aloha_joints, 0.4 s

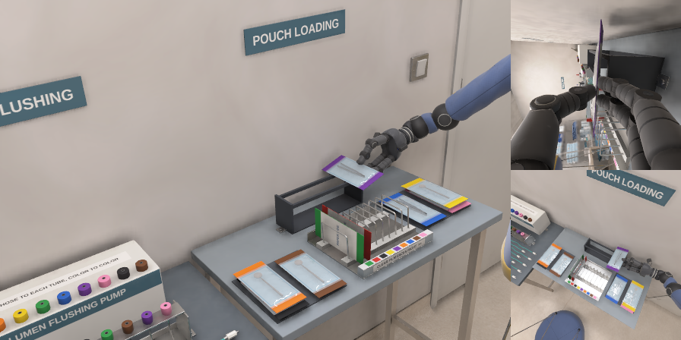R joints 67 73 -111 87 16 55 -115, 716 -436 125, 30 93 -20, -7 -18 -98, 0, tips 0 -11 176, 15 11 178, -15 11 178. Torso joints 858. Base. Camera 21 936 859, 57 -69 -44, -79 -61 -6
[1.165, 1.266, -1.934, 1.516, 0.274, 0.955, -2.010, 0.00, 0.000, -0.011, 0.176, 0.015, 0.011, 0.178, -0.015, 0.011, 0.178, 0.858, 0.000, 0.000, 0.000]

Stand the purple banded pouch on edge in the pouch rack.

[1.385, 1.358, -1.970, 1.702, -0.125, 0.778, -1.902, 0.00, 0.000, -0.006, 0.174, 0.015, 0.007, 0.176, -0.015, 0.007, 0.176, 0.858, 0.000, 0.000, 0.000]
